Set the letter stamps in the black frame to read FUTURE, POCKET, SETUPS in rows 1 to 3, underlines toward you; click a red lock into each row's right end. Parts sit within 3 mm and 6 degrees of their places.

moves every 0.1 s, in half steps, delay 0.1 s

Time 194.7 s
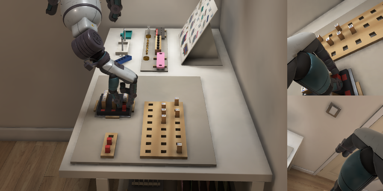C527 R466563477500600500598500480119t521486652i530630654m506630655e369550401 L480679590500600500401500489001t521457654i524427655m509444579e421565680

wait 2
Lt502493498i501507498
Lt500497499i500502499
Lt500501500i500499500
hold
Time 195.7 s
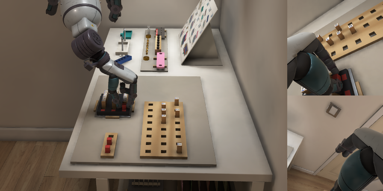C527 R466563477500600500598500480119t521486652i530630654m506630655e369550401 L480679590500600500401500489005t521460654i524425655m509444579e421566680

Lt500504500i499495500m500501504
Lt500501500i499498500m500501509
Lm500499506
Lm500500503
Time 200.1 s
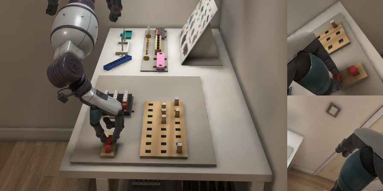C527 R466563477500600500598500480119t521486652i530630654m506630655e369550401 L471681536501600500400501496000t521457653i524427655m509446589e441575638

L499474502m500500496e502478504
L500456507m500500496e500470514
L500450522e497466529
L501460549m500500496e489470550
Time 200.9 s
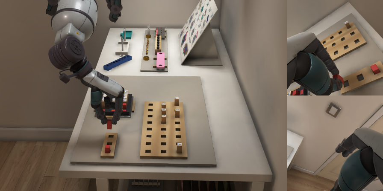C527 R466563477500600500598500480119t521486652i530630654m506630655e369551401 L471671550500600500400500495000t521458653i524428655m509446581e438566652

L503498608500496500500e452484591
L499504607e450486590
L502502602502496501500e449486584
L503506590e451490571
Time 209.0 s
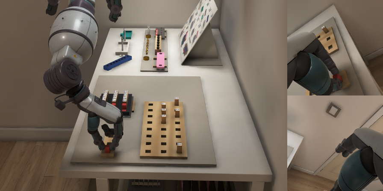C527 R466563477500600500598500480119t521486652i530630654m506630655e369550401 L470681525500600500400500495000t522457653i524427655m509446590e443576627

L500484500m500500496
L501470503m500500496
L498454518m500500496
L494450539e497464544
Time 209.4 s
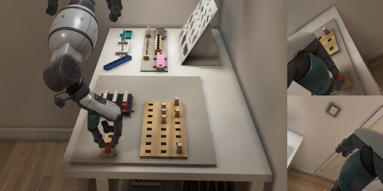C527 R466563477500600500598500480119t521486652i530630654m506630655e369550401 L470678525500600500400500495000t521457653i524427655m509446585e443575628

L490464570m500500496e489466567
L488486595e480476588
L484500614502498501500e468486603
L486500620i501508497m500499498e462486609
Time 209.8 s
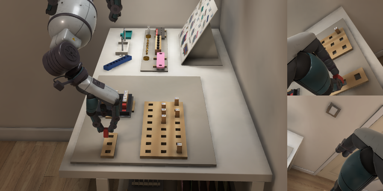C527 R466563476500600500598500480119t521486652i530630654m506630655e369550401 L468671537500600500400500495000t521457653i524427655m509446581e441569641

L484500622500496500500e454484609
L482504622e450486608
L483502620501496503500e443484608
L485500617e436484604
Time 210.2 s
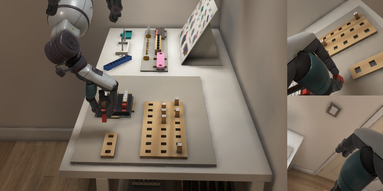C527 R466563477500600500598500480119t521486652i530630654m506630655e369551401 L464671565501600500400501493001t521457653i524427655m509445579e429565669

L486504608e437486592
L488510595e442492577
L491518571e458498553
L498522547e472504532
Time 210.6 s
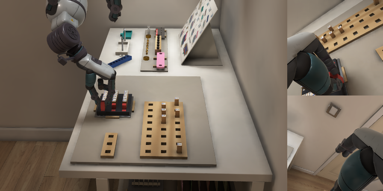C527 R466563477500600500598500480119t521486652i530630654m506630655e369551401 L461672586500600500400500492001t521457653i524427655m509445579e417563685

L502518523e487504513
hold
L500500500
hold
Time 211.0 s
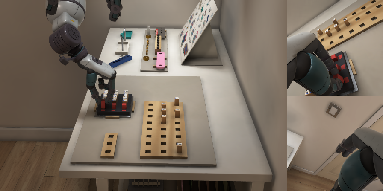C527 R466563477500600500598500480119t521486652i530630654m506630655e369550401 L462675590500600500400500492001t521457653i524427655m509445579e416564687

hold
L501500503501498498500
L499502504
L499504504
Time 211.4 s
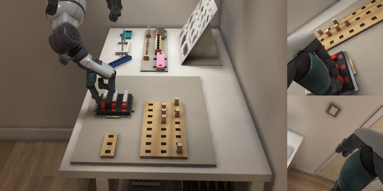C527 R466563477500600500598500480119t521486652i530630654m506630655e369550401 L461675591500600501400500491001t521457653i524427655m509445579e416564687

L501506503
L501508503
L499510502498500499500
L500514500
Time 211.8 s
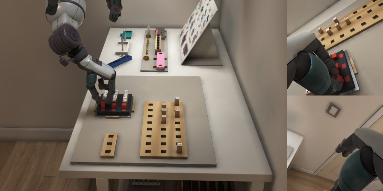C527 R466563477500600500598500480119t521486652i530630654m506630655e369550401 L461676591500600501400500491001t521457653i524427655m509445579e415564687

L500516500
L501514498
L501510498
hold
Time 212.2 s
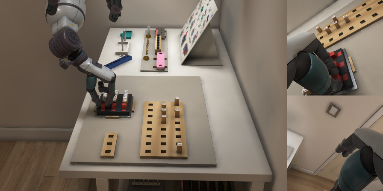C527 R466563477500600500598500480119t521486652i530630654m506630655e369550401 L461679591501600500400501491001t521457653i524427655m509445579e416566686

hold
hold
hold
Lt501496499i501504499
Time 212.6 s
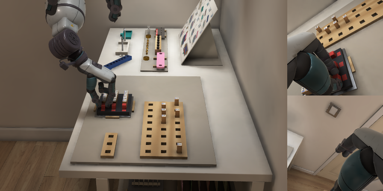C527 R466563477500600500598500480119t521486652i530630654m506630655e369550401 L461679591501600500400501491001t521457653i524427655m509445579e416566686

Lt500501500i500501500
Li500499500
hold
Lt500501500i500499500
Li500499500
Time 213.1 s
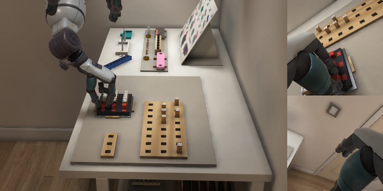C527 R466563477500600500598500480119t521486652i530630654m506630655e369550401 L461679591501600500400501491003t521459653i524426655m509445579e416567686

Lt500504500i499496500
hold
Lt500502500
hold
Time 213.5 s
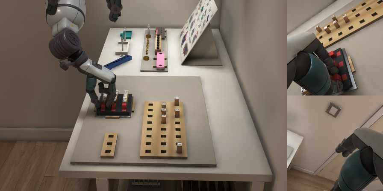C527 R466563477500600500598500480119t521486652i530630654m506630655e369550401 L461679591501600500400501491008t521463653i524423655m509445579e416567686

L500500500
L498500499
L499498497i500498500
L498496496
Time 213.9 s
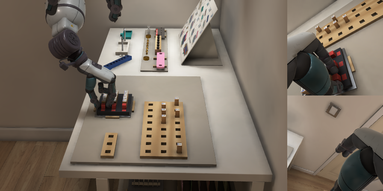C527 R466563477500600500598500480119t521486652i530630654m506630655e369550401 L461679591501600500400501491009t521463653i523422655m509445579e416567686

L499486497
L498474499m500500502e499482504
L509466501t501497500i500502500m500501514
L523470498500502500500t500495500i500504500
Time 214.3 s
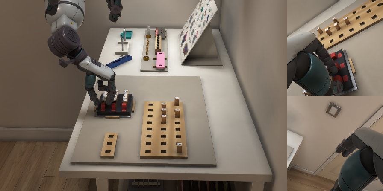C527 R466563477500600500598500480119t521486652i530630654m506630655e369550401 L462675590501600500400501491008t521462653i524421655m509446583e415564687

L542480499
L556490499501502503500t500496500i500504500
L563498499t500496500i500504500e515486484
L563500499t500496500i500504500e518488481
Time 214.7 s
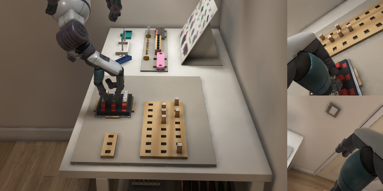C527 R466563477500600500598500480119t521486652i530630654m506630655e369550401 L472672590500600500400500493000t521456653i524427655m509446593e417562685

L555504500500502500500t500498499e517494482
L539514499t501488496i502512496m500500498e512504486
L522518500t500499500i500502500m499500500e509508489
L510512499t501493498i501507497m500500499
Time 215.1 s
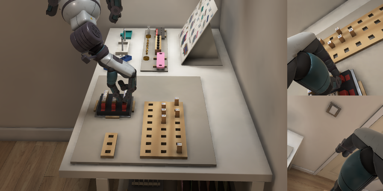C527 R466563477499600500598501480119t521486652i530630654m506630655e369551401 L480674590499600500400499494000t522450651i525433653m509446592e420561682

L500516500t500499500i500501500m500500496
L500516500t500504501i500497501m500500501
L500518500t500502501i500499501m500500499
L499524502t501497499i501504499m500500499
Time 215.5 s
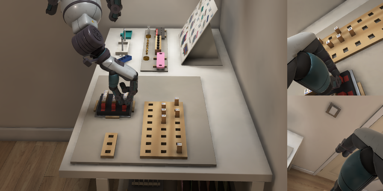C527 R466563477500600500598500480119t521486652i530630654m506630655e369550401 L481677590500600500400500493000t521452652i525432654m508446591e421563681

L497528501t501489496i501511496m500500496
L497532501t502486496i502513495m500500496
L497534501t502487496m500500496
Li502513495m500500496
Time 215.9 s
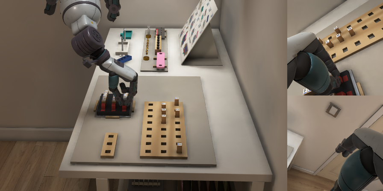C527 R465563477500600500598500480119t521486652i530630654m506630655e369551401 L480677590501600500400501493000t521450652i525433654m509446586e420564681

L499528502i502512495m500500496
L498514503t502489497i502511496m500500496e501500498
L499500502t502490497m500500496e500492500
L499486502m500499497e498488503
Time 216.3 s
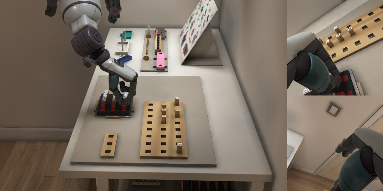C527 R466564477499600500598501480119t521486652i530630654m506630655e369551401 L480677590500600500400500493000t521448651i525433654m509446581e421563681

L489478502i502510497e493488510
L472476503t501494498i501508497m500499499e488490514
L457486503t500505502i499496501m500501510e486496514
L451498501m500501510e487502513
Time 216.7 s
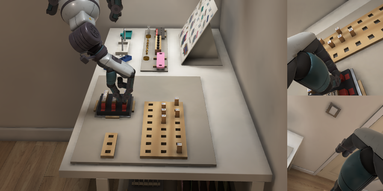C527 R466562477500600500598500480119t521486652i530630654m506630655e369550401 L476673590500600500400500493000t521450652i525433654m509445582e418561684

L461510501
L481516500m500500506
L497520501m500500504
L500520500
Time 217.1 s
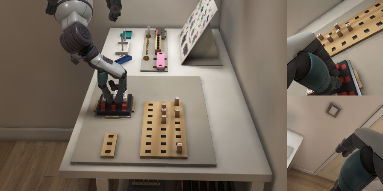C527 R466563477500600500598500480119t521486652i530630654m506630655e369550401 L471675590500600500400500494000t521453653i524430655m509446592e417563685

L500520500
L498524499
L497530501t501500500
L499534502
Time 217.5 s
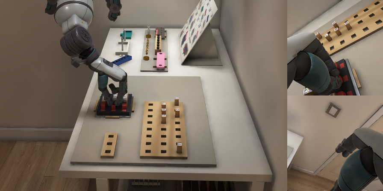C527 R466563477500600500598500480119t521486652i530630654m506630655e369550401 L471677590500600500400500493000t520453653i524430655m509446593e418564684

L499532502t502501500i500501500
L499532502
L501526503e506506494
L501512503t503495499i501506498m500500499e504498498
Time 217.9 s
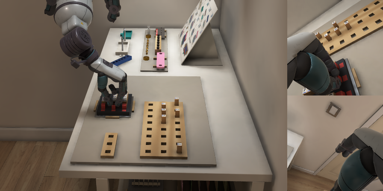C527 R465563477500600500598500480119t521486652i530630654m506630655e369551401 L471678590500600500400500493000t519453652i524428655m509446593e418565684

L501498503m500500497e499494502
L501484503t502495499m500500496e496490507
L489476502e492488509
L472478503m500500498e490490512
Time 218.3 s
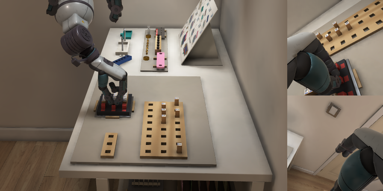C527 R466563477500600500598500480119t521486652i530630654m506630655e369551401 L471676590500600500400500493000t521450652i525433654m509446589e418563684

L458486501t501497499i501503499m500500498
L451500501t500504501i499497501m500500504
L461510501t501500500i499500500
L483516501t501493498i501506498m500500501
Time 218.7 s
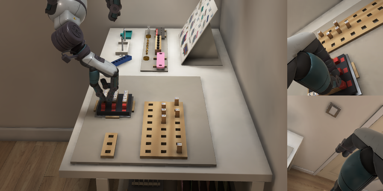C527 R466563477500600500598500480119t521486652i530630654m506630655e369550401 L463673591500600500400500493000t521451652i525431654m509446590e415563687

L496520499t501486495i502513495m500500496
L500518500t501488496
L498520499t501496499i501504499m500500496
L498524499t500503501i500498501m500500496e507508490
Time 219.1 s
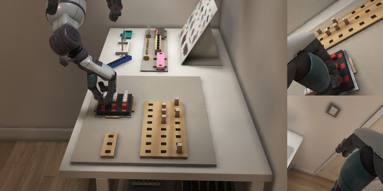C527 R466563477500600500598500480119t521486652i530630654m506630655e369550401 L462676591500600500400500493000t522449652i525434653m509446587e415565687

L497530501500500500500t501498499i501502499m500500496e508510488
L499536502t501492497i501508497m500500496
L498538503t502491497i501510496m500500496
Lt503486495i503515494m500499497
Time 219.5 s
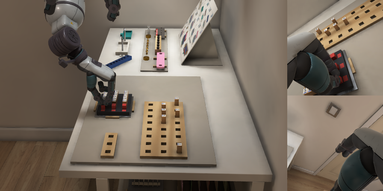C527 R465563477500600500598500480119t521486652i530630654m506630655e369550401 L461677591501600500400501493000t520448651i525433653m509446582e416565686

L501528503t504482493i504519492m500499498
L501516503t504481493i504520492m500499498
L499502502
L498488499t502482493
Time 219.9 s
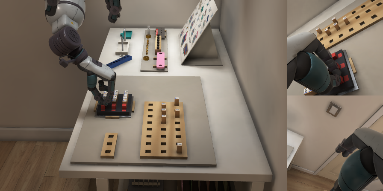C527 R466563477499600500598501480119t521486652i530630654m506630655e369551401 L461677591500600500400500493000t523448651i530435653m509444579e415565687

L499482497t501484494i498516493
L501484498t499506502i496495501m500501514
Li498496502
Li500497502
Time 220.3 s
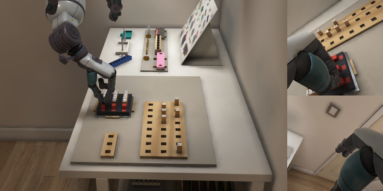C527 R466563477500600500598500480119t521486652i530630654m506630655e369550401 L461674591500600500400500493000t521451652i525431655m509446590e414564688

hold
hold
Lt500501500i499500499
hold
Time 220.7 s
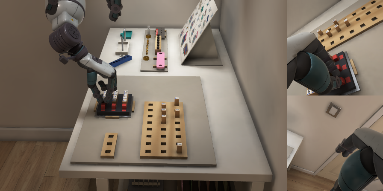C527 R466563477500600500598500480119t521486652i530630654m506630655e369550401 L462674591500600500400500493000t521453653i525431655m509445593e414564688

hold
hold
R500500500 L499478502
L496456507t500503500i500497500
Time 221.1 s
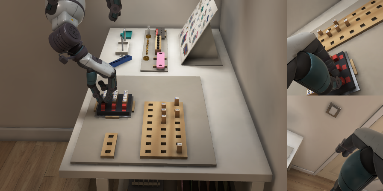C527 R466563477500600500598500480119t521486652i530630654m506630655e369550401 L461674591500600500400500493000t521454653i524430655m509445593e414564688

L485436526t500506500i499494500
L467436550500502500500t500509500i499491500e439466560
L451448578499504502500t500511500i499490500e408468581
L442464591499508502500t500511500i499489500
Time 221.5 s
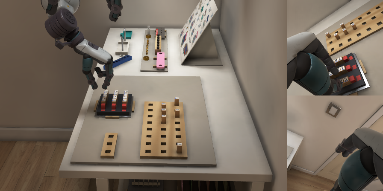C527 R466562476500600500598500480119t521486652i530630654m506630655e369550401 L456660600501600500400501495009t521463653i523421655m509445593e402557700

L439478599499510504500t500511500i498489500
L444480592499512504500t500511500i498489500
L455484571498510503500t500511500i499489500
L468488548499506502500t500511500i499489500
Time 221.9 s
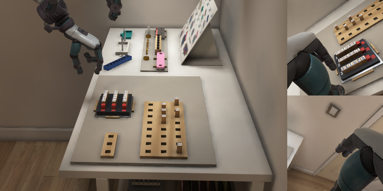C527 R466562477500600500598500480119t521486652i530630654m506630655e369550401 L445656618499600499400499502030t521476653i522407655m509445593e375556716

L485494523t501511500i500489500
Lt500512500i500489500
L503502499t500512500i500490500
Lt500511500i500490500
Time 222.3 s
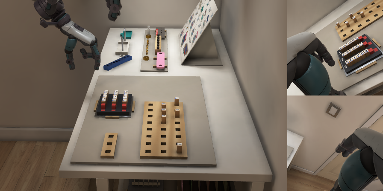C527 R466563477500600500598500480119t521486652i530630654m506630655e369550401 L443655620499600499400499503051t521491653i521393655m509445593e370556718

Lt500511500i500490500
Lt500511500i500489500
Lt500511500i500489499
L500500500t500510499i500490498
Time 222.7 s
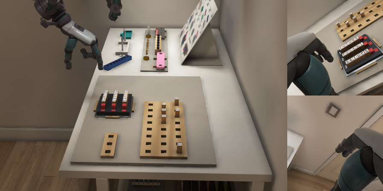C527 R466562477500600500598500480119t521486652i530630654m506630655e369550401 L443655621499600499400499503073t521505653i521378655m509445593e370556718

L500500500t500508498i500492498
Lt500505499
hold
hold
